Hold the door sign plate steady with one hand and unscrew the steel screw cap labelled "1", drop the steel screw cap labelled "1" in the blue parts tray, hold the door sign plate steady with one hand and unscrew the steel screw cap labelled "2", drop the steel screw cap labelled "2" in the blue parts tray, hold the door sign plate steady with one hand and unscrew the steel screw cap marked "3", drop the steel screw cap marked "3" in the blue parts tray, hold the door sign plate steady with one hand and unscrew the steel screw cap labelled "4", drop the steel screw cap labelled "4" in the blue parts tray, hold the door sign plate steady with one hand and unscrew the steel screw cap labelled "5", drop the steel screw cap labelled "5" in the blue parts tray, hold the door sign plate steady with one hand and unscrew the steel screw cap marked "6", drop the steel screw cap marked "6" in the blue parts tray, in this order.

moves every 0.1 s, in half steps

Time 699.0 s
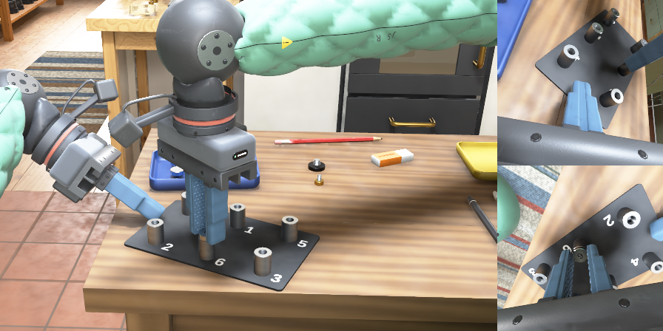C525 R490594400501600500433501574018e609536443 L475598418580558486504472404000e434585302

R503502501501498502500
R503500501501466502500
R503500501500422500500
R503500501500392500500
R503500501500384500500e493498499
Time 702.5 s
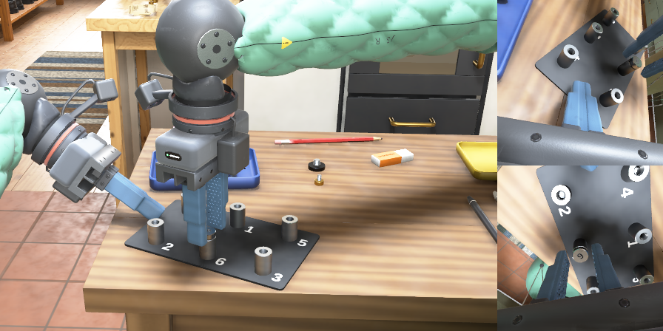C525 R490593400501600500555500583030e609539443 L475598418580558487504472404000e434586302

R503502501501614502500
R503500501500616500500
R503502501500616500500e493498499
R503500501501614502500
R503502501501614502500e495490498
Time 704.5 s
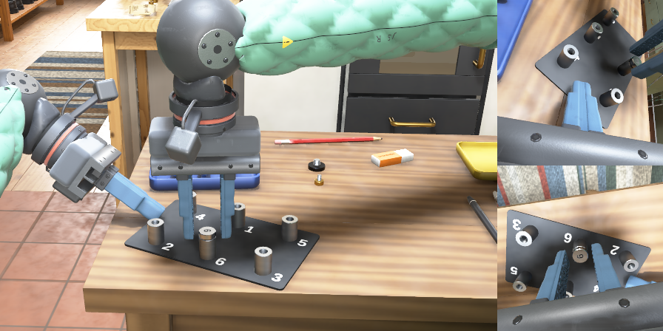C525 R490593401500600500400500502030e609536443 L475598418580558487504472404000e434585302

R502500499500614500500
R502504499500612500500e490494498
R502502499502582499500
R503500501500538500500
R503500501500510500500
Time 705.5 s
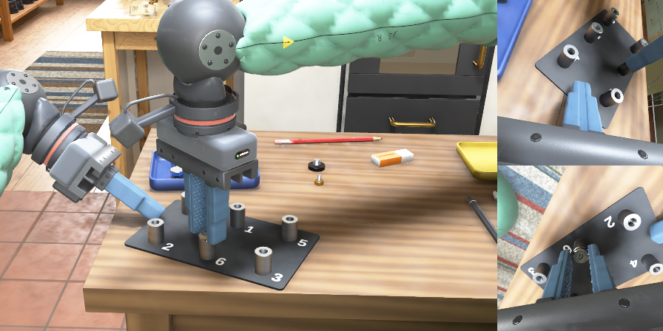C525 R490593400500600500430500572018e609535443 L475598418580558487504472404000e434585302

R503500501
R503500501500498500500
R503500501500466500500
R503500501500422500500
R503500501500394500500
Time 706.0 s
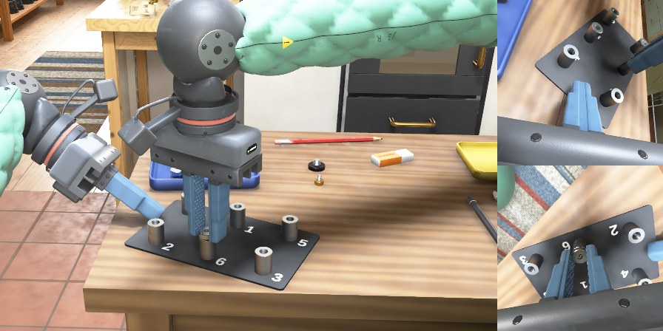C525 R490593400500600500414500552017e609536443 L475598418580558487504472404000e434585302

R503500501500386500500e493500499
R503500501500384500500
R501500502499384498500
R501500502499384498500e493494499
R501500502500384500500
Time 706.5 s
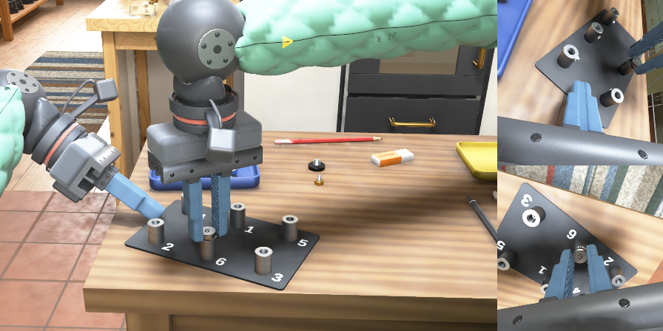C525 R490593400501600500417501444018e609536443 L475598418580558487504472404000e434585302

R501500502500382500500
R501500502498384501500
R500500500498386501500e493496499
R500500500501386502500
R500500500501384502500
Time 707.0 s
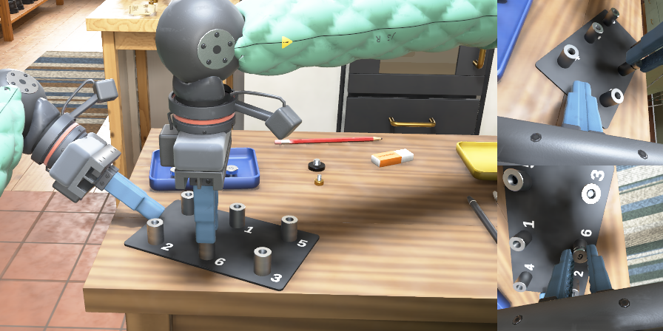C525 R490593400500600501507501400018e609537443 L474598418580558487504472404000e434585302

R503500501498384501500
R503500501498384501500e495496498
R502500499500386500500 Le501504497
R502500499500384500500e493498499
R502500499500384500500 Le500496496
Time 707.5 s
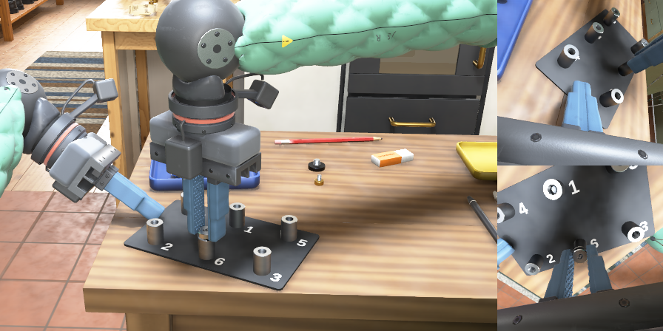C525 R490593401500600500590500456018e609536443 L474598418580558487504472404000e434586302

R504500500500382500500
R503500501499384498500
R503500501499384498500
R504500500499386498500
R504500500500386500500e493502499
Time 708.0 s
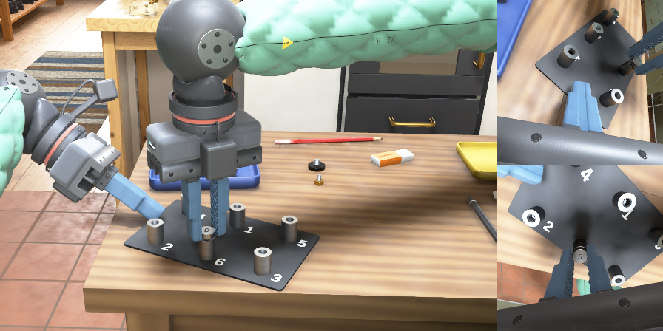C525 R490593401500600500584500555018e609538443 L474598418580558487504472404000e434586302

R504500500500384500500
R504500500499382498500
R502500499499388498515e490496498
R502500499499416498512
R503500501500462500500
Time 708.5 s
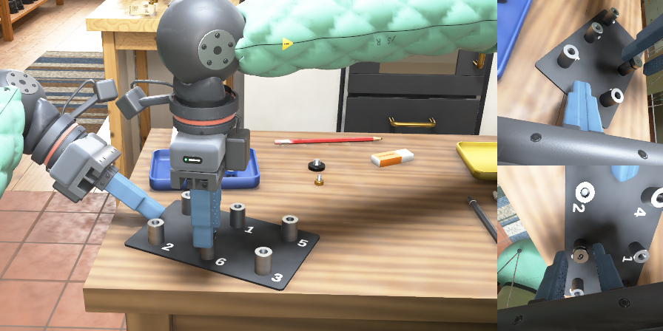C525 R490593400500600500513500599033e609539443 L475598418580558487504472404000e434586302

hold
hold
R502502499500534500500
R502502499500578500500
R503502501500606500500e493494499
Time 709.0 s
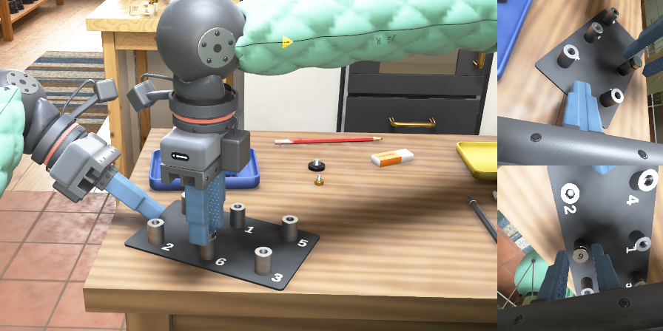C525 R490593400500600500543500590030e609539443 L475598418580558487504472404000e434586302

R503502501500614500500
R503500501500616500500
R504502498500616500500
R503500501501618502500e493494499
R503502501501614502500 Le498500496
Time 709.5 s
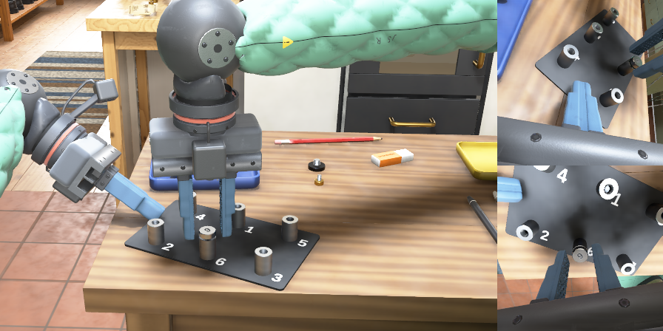C525 R490593400500600500598500518030e609538443 L475598418580558487504472404000e434585302

R503502501500616500500e493494499
R504506498500616500500 Le497510499
R501496502501614502500e493486499
R502504499500614500500 Le497506495
R501496502500616500500 Le497504495
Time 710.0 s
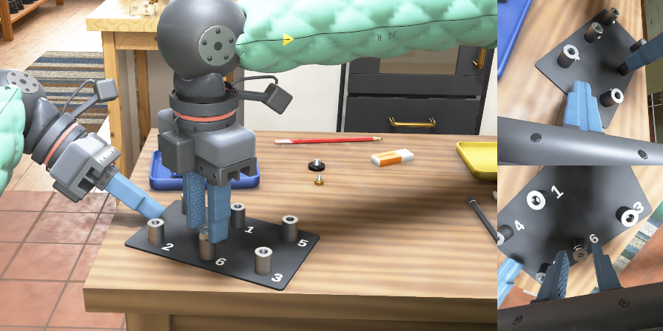C525 R490593401500600500557500418030e609537443 L475598418580558487504472404000e435584302

R504506498500616500500e493502499
R503502501500616500500
R501496502501618502500
R502504499502616499500e493494499
R503500501502616499500
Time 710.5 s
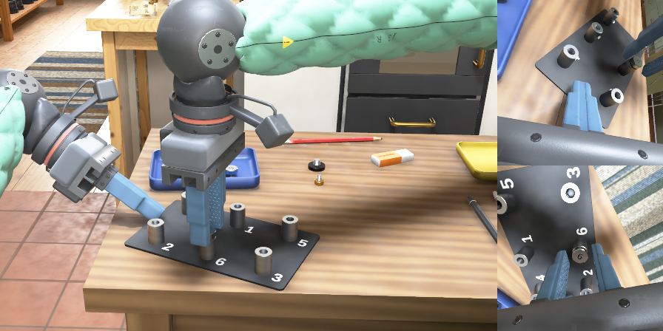C525 R490593400500600500467500406030e609537443 L475598418580558487504472404000e434585302

R503500501500614500500
R503500501501616502500e496496500
R502504499500614500500
R502502499500614500500e493492499
R502504499500614500500
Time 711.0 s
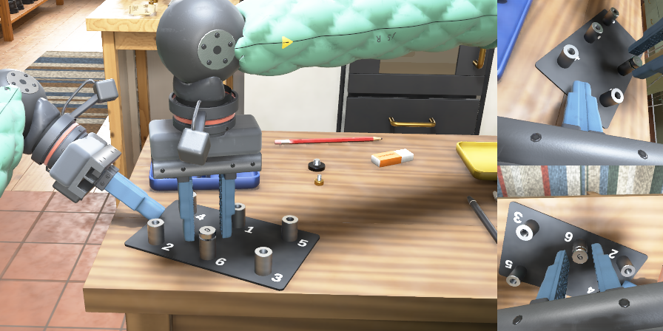C525 R490593400500600500400500490030e609536443 L475598418580558487504472404000e434585302

R503500501501616502500
R503500501500616500500e493494499
R503502501500614500500
R502502499500582500500
R502504499500536500500
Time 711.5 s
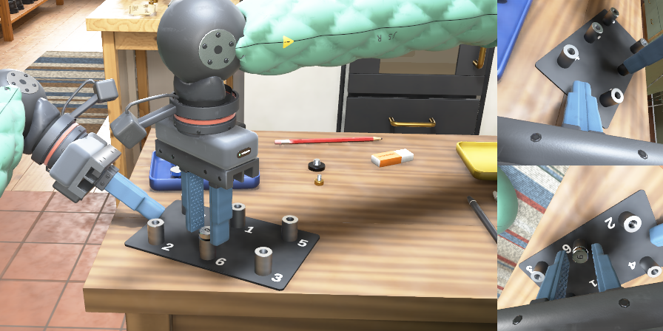C525 R490593400500600500429500571030e609536443 L475598418580558487504472404000e434585302

hold
R503500501
hold
hold
R503502501500500500471
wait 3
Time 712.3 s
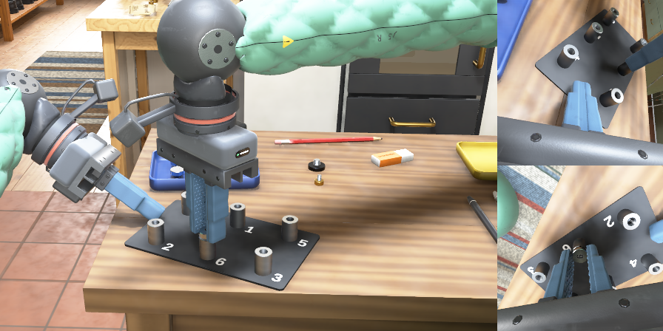C525 R490593401500600500430500572018e609536443 L475598418580558487504472404000e434585302

hold
hold
R502502499500486500500
R502502499500444500500e493494499
R502500499500406500500
R502500499500388500500
